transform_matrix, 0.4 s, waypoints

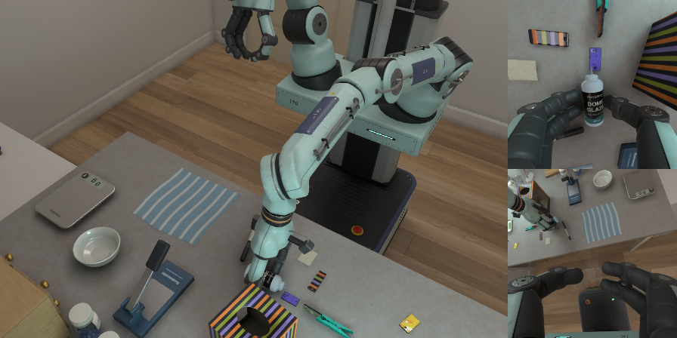R 497 -152 305, 40 13 -91, -22 -95 -24, 26, tips 0 -25 159, 15 23 160, -15 23 160. L 833 118 27, 14 -5 -99, 99 11 13, 39, tips 0 31 177, 15 -31 178, -15 -30 178. Camera 1287 394 843, -60 -40 -69, -56 83 0
right matrix: 0.888 -0.221 0.402 0.497 -0.296 -0.946 0.133 -0.152 0.351 -0.238 -0.906 0.305; gripper: 0.026; thumb: 0.000 -0.025 0.159; index: 0.015 0.023 0.160; middle: -0.015 0.023 0.160
left matrix: -0.099 0.986 0.137 0.833 0.993 0.107 -0.052 0.118 -0.066 0.131 -0.989 0.027; gripper: 0.039; thumb: 0.000 0.031 0.177; index: 0.015 -0.031 0.178; middle: -0.015 -0.030 0.178

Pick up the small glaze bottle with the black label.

right matrix: 0.889 -0.221 0.402 0.498 -0.296 -0.946 0.133 -0.152 0.351 -0.237 -0.906 0.305; thumb: 0.000 -0.026 0.159
left matrix: -0.098 0.985 0.142 0.834 0.993 0.106 -0.055 0.117 -0.069 0.135 -0.988 0.025; gripper: 0.018; thumb: 0.000 0.028 0.176; index: 0.015 -0.026 0.178; middle: -0.015 -0.028 0.178
